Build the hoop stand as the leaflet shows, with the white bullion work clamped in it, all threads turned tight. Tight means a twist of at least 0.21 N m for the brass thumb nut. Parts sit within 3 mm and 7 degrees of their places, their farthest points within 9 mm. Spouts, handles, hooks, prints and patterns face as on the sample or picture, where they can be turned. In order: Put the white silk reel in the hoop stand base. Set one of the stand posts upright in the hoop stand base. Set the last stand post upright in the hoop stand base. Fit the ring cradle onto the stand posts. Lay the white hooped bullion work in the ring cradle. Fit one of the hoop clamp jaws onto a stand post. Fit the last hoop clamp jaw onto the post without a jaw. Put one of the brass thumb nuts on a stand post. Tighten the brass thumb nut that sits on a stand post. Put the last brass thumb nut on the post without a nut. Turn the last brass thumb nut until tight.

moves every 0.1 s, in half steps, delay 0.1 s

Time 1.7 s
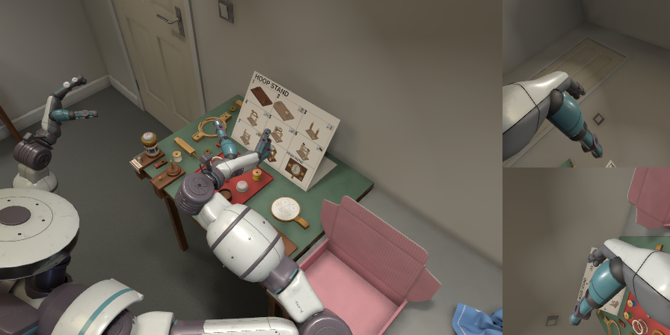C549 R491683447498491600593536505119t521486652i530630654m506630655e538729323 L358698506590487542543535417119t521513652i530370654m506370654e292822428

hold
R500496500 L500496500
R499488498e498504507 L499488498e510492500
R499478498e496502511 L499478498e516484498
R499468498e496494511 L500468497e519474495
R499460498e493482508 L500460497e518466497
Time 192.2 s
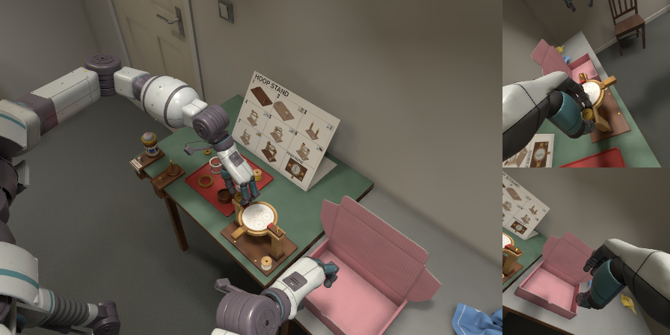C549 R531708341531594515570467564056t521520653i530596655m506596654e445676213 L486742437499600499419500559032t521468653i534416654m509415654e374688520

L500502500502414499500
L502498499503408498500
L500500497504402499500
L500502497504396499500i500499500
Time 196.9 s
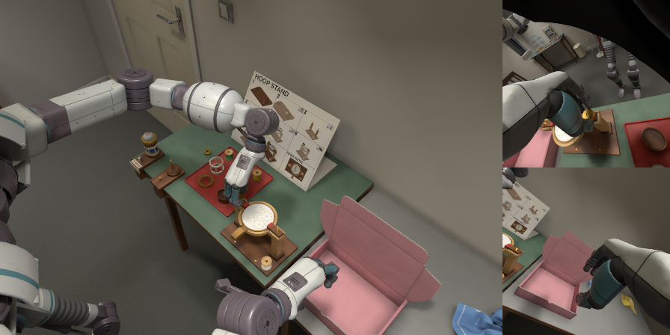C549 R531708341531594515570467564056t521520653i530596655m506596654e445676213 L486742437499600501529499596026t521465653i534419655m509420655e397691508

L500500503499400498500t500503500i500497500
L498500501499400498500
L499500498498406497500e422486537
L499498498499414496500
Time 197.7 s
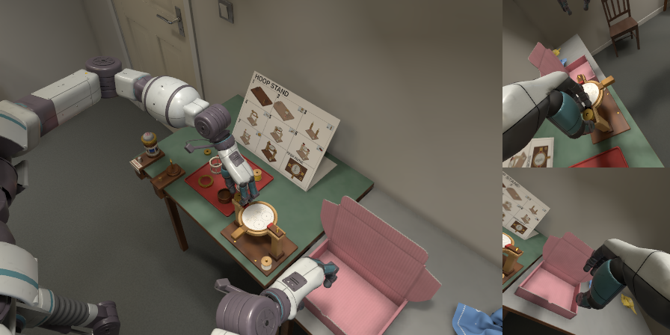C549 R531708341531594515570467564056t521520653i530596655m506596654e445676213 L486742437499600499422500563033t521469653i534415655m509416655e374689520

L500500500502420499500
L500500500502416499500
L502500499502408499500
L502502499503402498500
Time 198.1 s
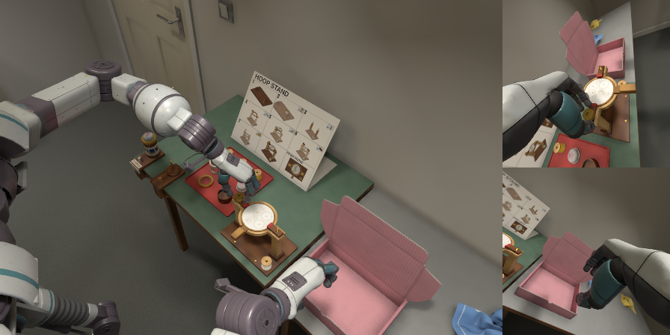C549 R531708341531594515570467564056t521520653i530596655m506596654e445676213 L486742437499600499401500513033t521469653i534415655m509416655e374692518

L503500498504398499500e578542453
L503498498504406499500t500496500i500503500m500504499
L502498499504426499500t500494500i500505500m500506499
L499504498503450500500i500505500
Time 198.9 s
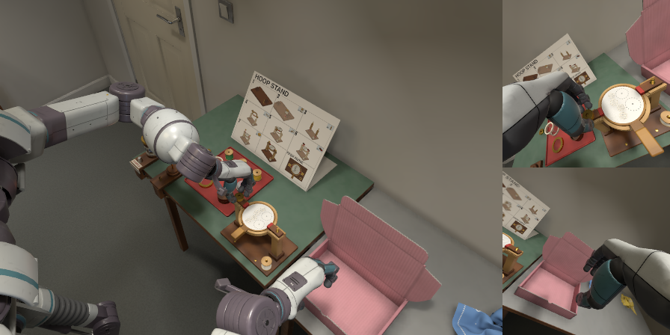C549 R531708341531594515570467564056t521520653i530596655m506596654e445676213 L486742437502600499428501431023t521465653i534421655m509421654e392704506

L500500503501586502500i500503499m500503499
L500500503498602501500t500491498i500504499m500504499e417456553
L500500503497604500500t500491497i499505498m500505498
L500500503496598498500t500490497i499505499
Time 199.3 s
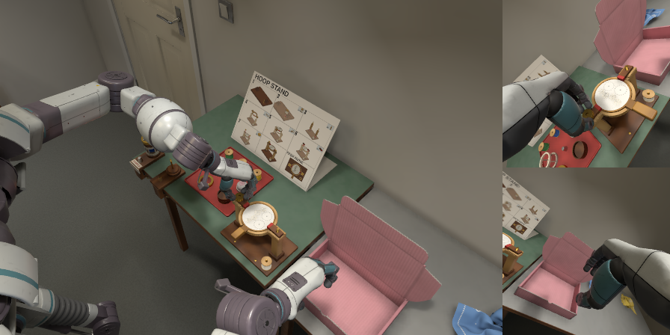C549 R531708341531594515570467564056t521520653i530596655m506596654e445676213 L486742436500600501403500475021t522462653i534421654m509421654e381697514

L501500502496588498500t500489497i499506499m500506498
L501500502496582501500e481460517
L501500502496578501500e497458512
L501500502497576500500t500491498m500505499
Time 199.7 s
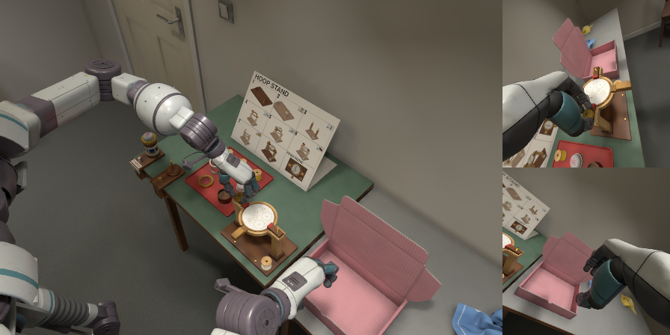C549 R531708341531594515570467564056t521520653i530596655m506596654e445676213 L486742437500600501407500537019t522462652i533422654m509422654e373690519

L501502502497576500500t499496499i500502499m500502499
L501502502498574501500t499498500i500501500m500501500
L501502502497568502500
L501502502498552501500
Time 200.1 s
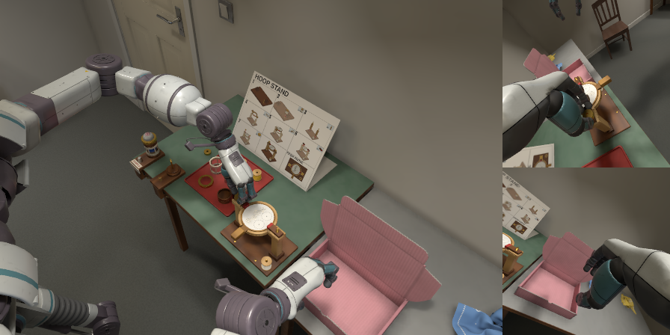C549 R531708341531594515570467564056t521520653i530596655m506596654e445676213 L486742437500600500438500578020t522462652i534422654m509422654e377687519

L502502499498530501500t498497499i500503499m500503499
Lt498496499
hold
hold
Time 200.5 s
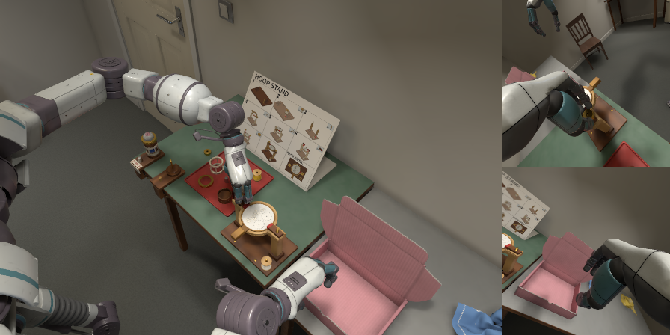C549 R531708341531594515570467564056t521520653i530596655m506596654e445676213 L486742437500600499458500591020t521463653i534422654m509422654e381688517

L500502500500514500500e510496497
L500502500500528500500
L501502502500534500500
L501502502500534500500
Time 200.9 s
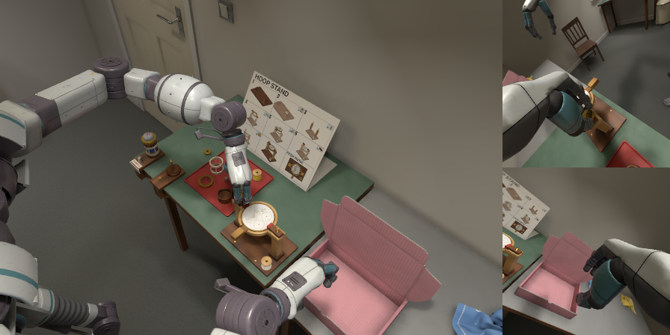C549 R531708341531594515570467564056t521520653i530596655m506596654e445676213 L486742437500600500469500595019t521462653i534423654m509422654e384688516

L501502502500536500500
L500502500498536501500
L500504500500536503500
L500504500501534502500e535498483
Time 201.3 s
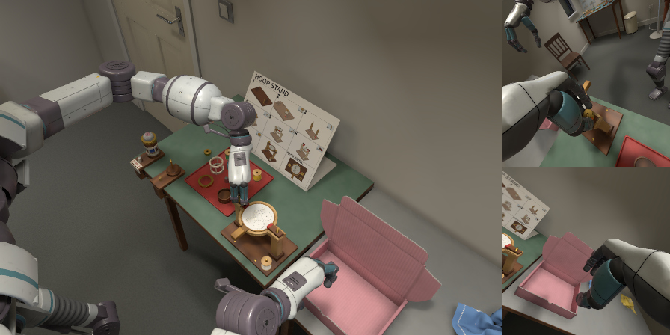C549 R531708341531594515570467564056t521520653i530596655m506596654e445676213 L486742437500600499490501600019t521462653i534423654m509423654e388689514

L500504500501534502500
L500502500501536502500
L500504500501536502500
L501504502500536500500
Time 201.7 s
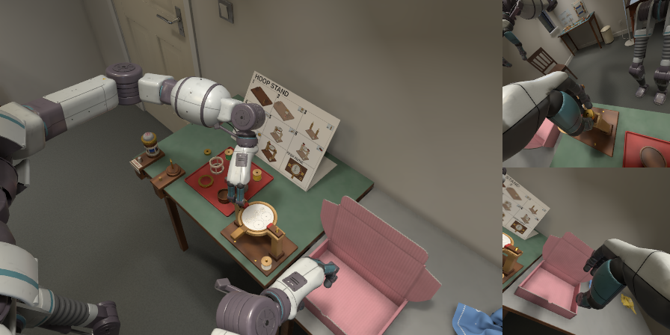C549 R531708341531594515570467564056t521520653i530596655m506596654e445676213 L486742437499600499514501599018t521462653i534422654m509423654e395689510

L501504502500534500500
L500504500501536502500e534492482
L500504500501536502500
L500504500501536502500
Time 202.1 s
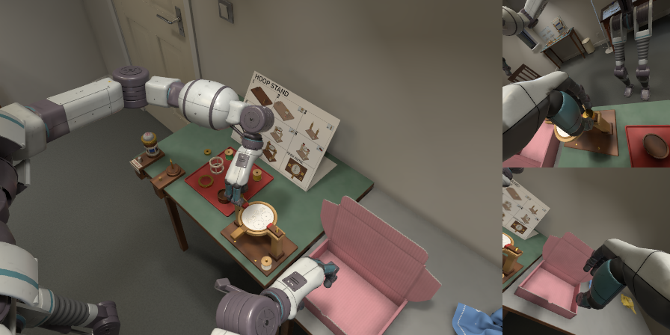C549 R531708341531594515570467564056t521520653i530596655m506596654e445676213 L486742437500600499538501593018t521462653i534422654m509424653e401689506

L500504500501534502500
L500504500503534500500
L500504500503536500500
L500500500500494500500
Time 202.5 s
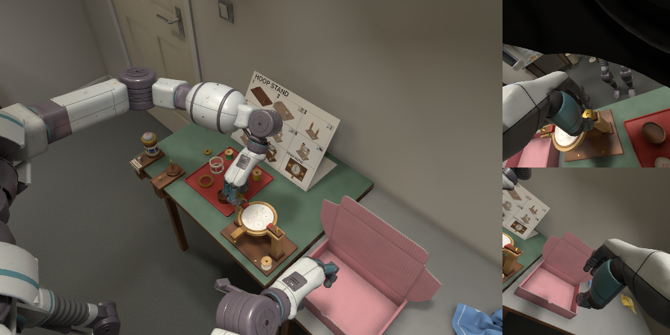C549 R531708341531594515570467564056t521520653i530596655m506596654e445676213 L486742437499600500558501581018t522462653i534422654m509424653e407689503

hold
hold
hold
hold
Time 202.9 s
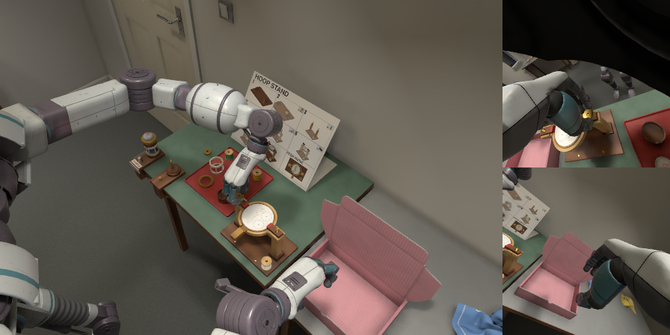C549 R531708341531594515570467564056t521520653i530596655m506596654e445676213 L486742437499600499556501583018t520462653i534423654m509423654e406689503

hold
Lt500498500m500501500
Lt500499500i500501500
Lt500501500i500499500m500499500
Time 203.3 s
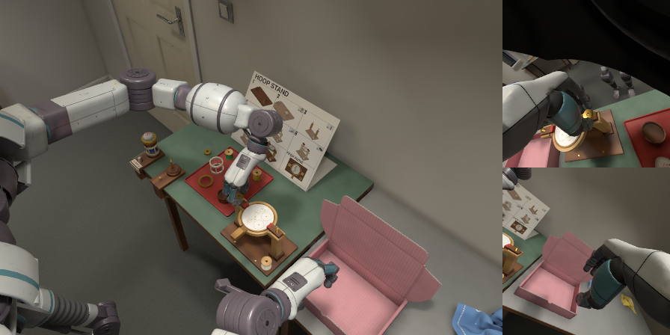C549 R531708341531594515570467564056t521520653i530596655m506596654e445676213 L486742437499600500556501583018t520462653i534423654m509423654e406689503

hold
Lt500501500i500498500m500498500
Lt500502500m500498500
Lt500504500i500496500m500496500
Lt501509500i500493500m500492500
Lt501507500
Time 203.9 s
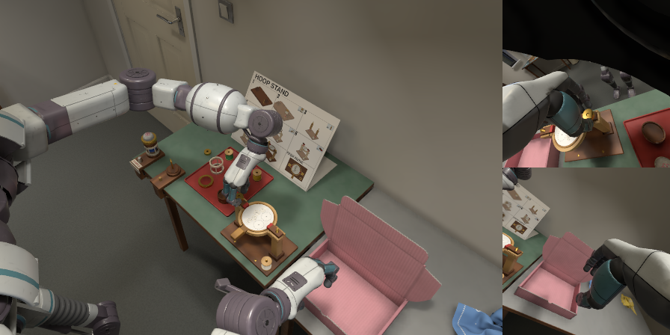C549 R531708341531594515570467564056t521520653i530596655m506596654e445676213 L486742437499600500556501583025t520465653i534419654m509420654e406689503

Lm500494501
hold
Li499499501
hold
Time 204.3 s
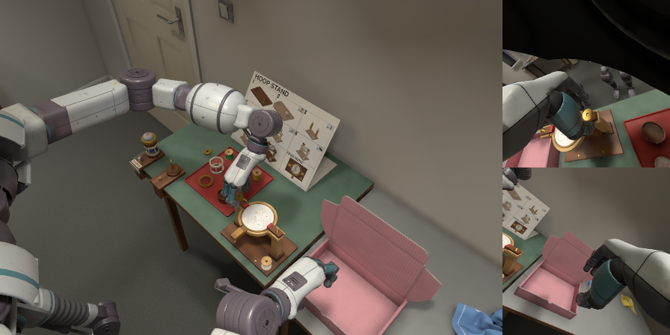C549 R531708341531594515570467564056t521520653i530596655m506596654e445676213 L486742437499600500556501583038t521471653i534413655m509413654e406689503

hold
hold
hold
L500502500
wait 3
Lt501499501i500502500m500502500
L500502500500498500500t501499500i500502499m500501499
L500502500500480500500t501494499i500505499m500503499e484498512
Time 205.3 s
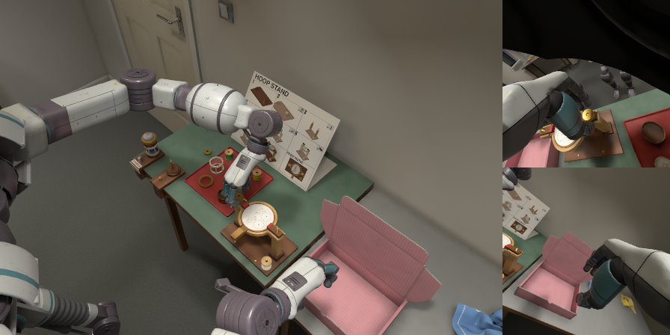C549 R531708341531594515570467564056t521520653i530596655m506596654e445676213 L486742437499600500556501583038t521471653i533413655m509413655e406689503

L500502500500456500500t500498500i500501500m500501500
L500502503500426500500t500497500i500502500m500501500
L498504501500406500500t500493499i500503499m500503499e413502551
L497504502499394498500t500501500i501500500m500500501
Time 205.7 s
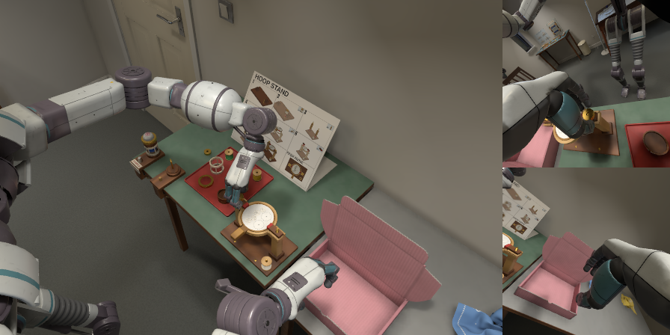C549 R531708341531594515570467564056t521520653i530596655m506596654e445676213 L487743437499600500532500595032t521468653i533416655m509415654e400690507

L497502500499394498500i500498501
L499502498499402498500i500497501e416488541
L499502496499412498500
L500502497500416497500
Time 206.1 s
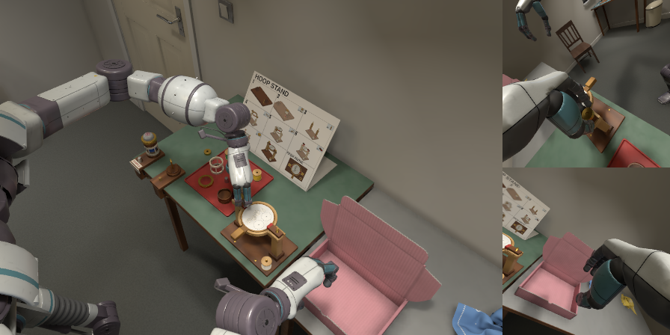C549 R531708341531594515570467564056t521520653i530596655m506596654e445676213 L486743437499600500456499590033t521468653i533416655m509415655e380687518

L498502497500420497500e452514514
L499500498499420496500e459554499
L498504497500418497500e469592483
L500502497502414499500e486606468
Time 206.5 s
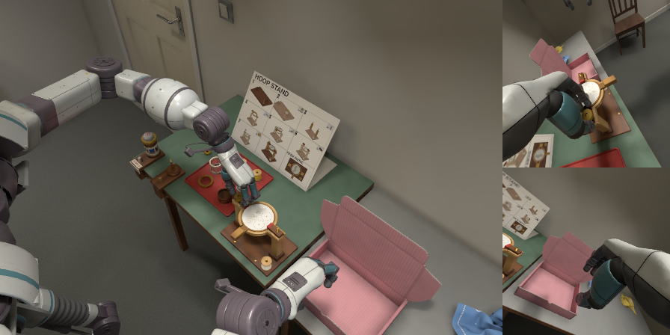C549 R531708341531594515570467564056t521520653i530596655m506596654e445676213 L486743436499600500419500559033t521469653i533415655m509415655e374691519

L502502499502412499500t500499501i500503500m500503500
L503500500502422499500t500496501i500505500m500506500
L502500499503438498500t500495500i500506500
L500502497503462498500t500494500i500505500m500505500
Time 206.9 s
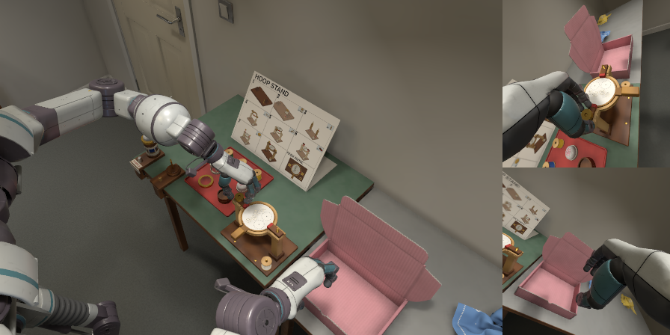C549 R531708341531594515570467564056t521520653i530596655m506596654e445676213 L486743436500600499400500505030t521468654i533418655m509418655e373707513

L500502500t500497499i500501499m500501499
L501502502501504502500t501492498i500502499m500503498
L501504502501518502500t502487496i499504498m500505497
L502504503500524500500t502487497m500506498
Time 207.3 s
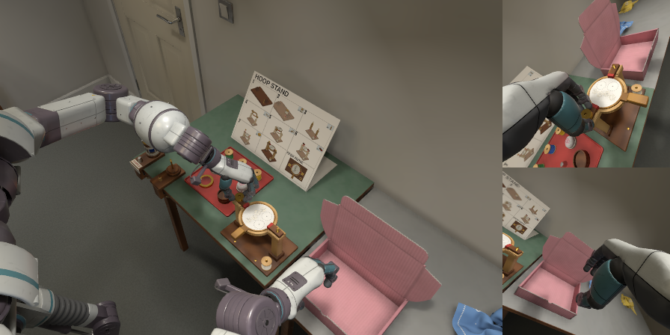C549 R531708341531594515570467564056t521520653i530596655m506596654e445676213 L486744436501600500401501490023t521465653i533422654m509421654e376709512

L501502502500524500500i499504499
L501502502t500487497i500505499m500506498
L500502500500506500500
Lt498487497
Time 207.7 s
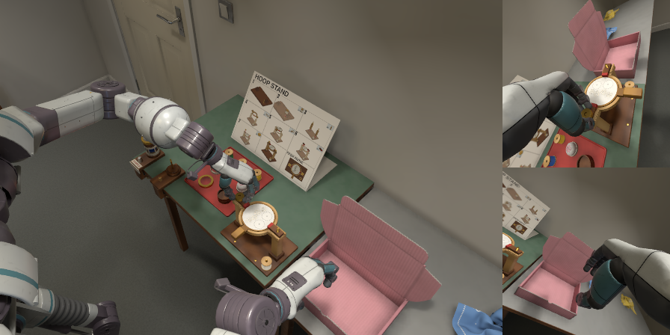C549 R531708341531594515570467564056t521520653i530596655m506596654e445676213 L486744437501600500400501504021t523463653i533422654m509422654e374707513

hold
hold
L502502499500502500500t499494498i499502499m500502499
Lt500500499i499500500m500501500
L500502500500504500500t500501500i500499500m500499500
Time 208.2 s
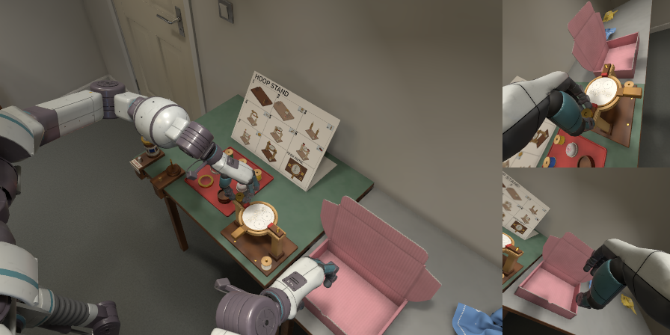C549 R531708341531594515570467564056t521520653i530596655m506596654e445676213 L486744437501600500400501505021t523464653i533423654m509422654e373707513

L500502500500508500500
L500502500500522500500t499500500i501498500m500498500
L500502500498538501500t500501500m500498500
L498502501498558501500t500504500i500494500m500495500
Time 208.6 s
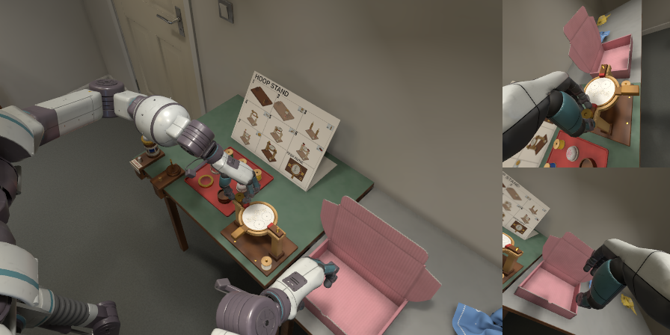C549 R531708341531594515570467564056t521520653i530596655m506596654e445676213 L486744436501600500402501520025t523466653i534421654m509420654e372706514

L500502503498572501500e496458518
L500502503498580501500t500503500i500494501
L500500503498582501500t500501500
L500502500498584501500i500499501
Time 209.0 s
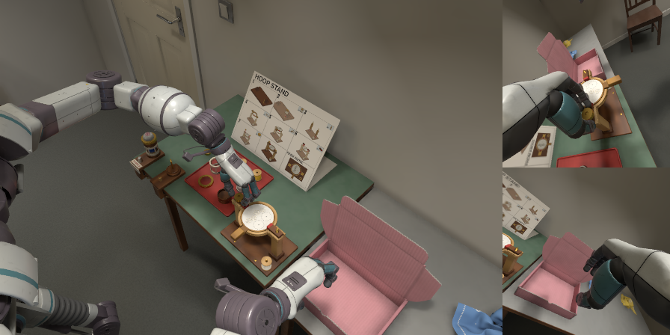C549 R531708341531594515570467564056t521520653i530596655m506596654e445676213 L486744437500600500420500560033t523470653i534416654m509416654e372700517

L501502502498588501500t500499500
L501502502498592501500i501501500
L501502502498594501500e574502469
L500500500500588503500i500502499
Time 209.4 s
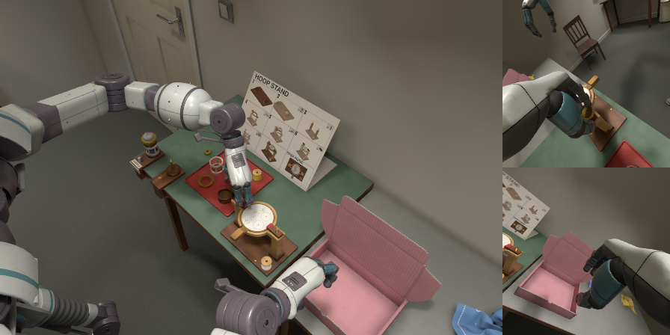C549 R531708341531594515570467564056t521520653i530596655m506596654e445676213 L486744437501600499469501595032t523469653i534415655m509416654e380700514

L500500500500572503500
L502500499500550503500
hold
L500500500501508502500i500501500
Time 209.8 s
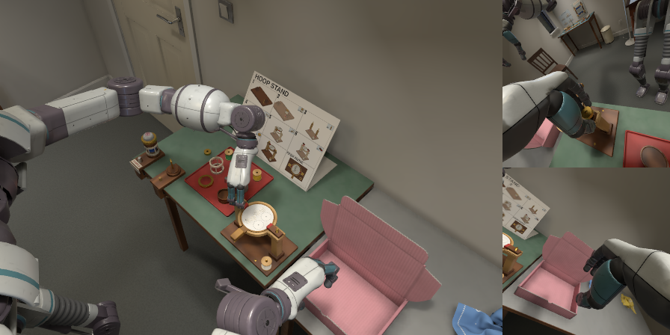C549 R531708341531594515570467564056t521520653i530596655m506596654e445676213 L486744437500600499514501599032t523469653i534416654m509416654e393700507

L498500501
hold
hold
L497500500i500502500
L493498498
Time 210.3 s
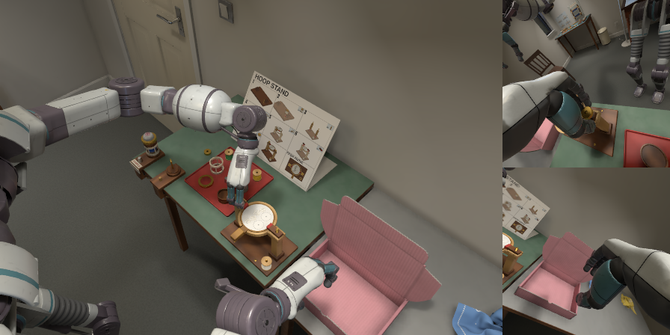C549 R531708341531594515570467564056t521520653i530596655m506596654e445676213 L486744437500600499515501599032t523469653i534417654m509416654e394700507

L493498498
Li499500500
Lt499500500i500498500m500499500
Lt498500500i500497500
hold
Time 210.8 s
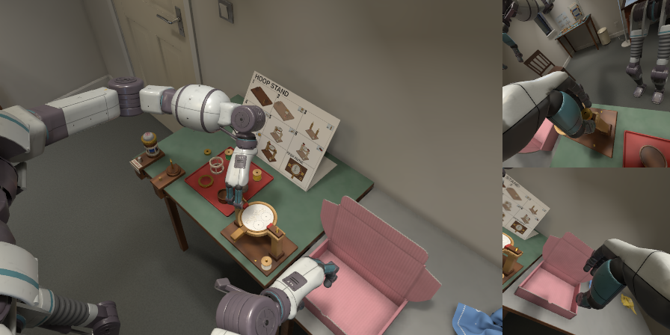C549 R531708341531594515570467564056t521520653i530596655m506596654e445676213 L485743437500600499514501599032t523469653i534417654m509415654e393700508

Lt499497500i500502501m500502501
Lt499495500m500504501
Lt500495500i500504500m500505500
Lt500495500i500506500m500506500
Lt500496500i500506500m500501500
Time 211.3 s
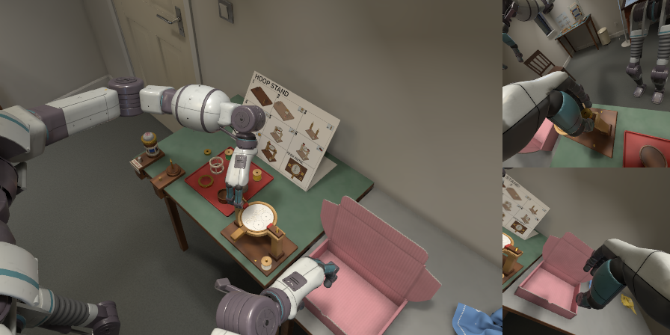C549 R531708341531594515570467564056t521520653i530596655m506596654e445676213 L485743437500600499514501599024t522464653i534420655m509419655e393700507

Lt500501500i500505500m500500499
Lt500496499i500502499m500504498
Lt501485496i499506498m500509497
Lt502477493i498509497m500513496
L500500500t502477493i498509497
Li498510497
